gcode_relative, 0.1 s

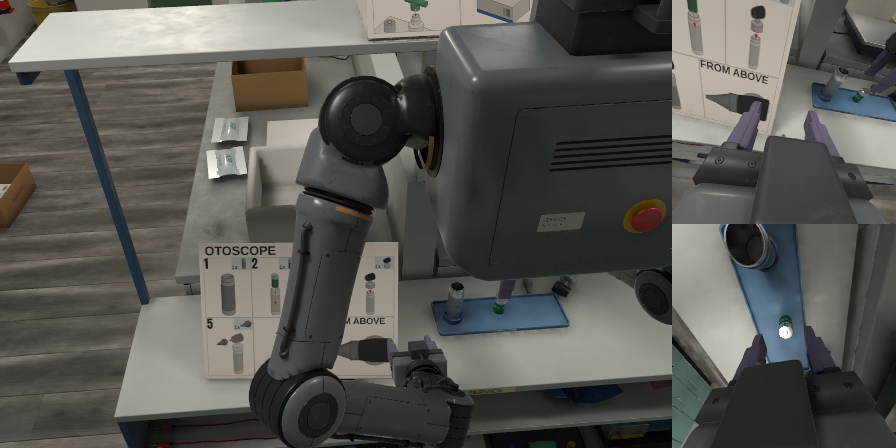R 365 -118 98, 0 0 -100, 100 -1 0, 55. L 171 133 143, 90 -1 -44, -1 -100 0, 63. Base. Camera -581 321 1077, 78 -5 -63, -8 -100 -2

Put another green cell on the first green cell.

T1 G91 G1 X0.2 Y-2.6 Z-6.2
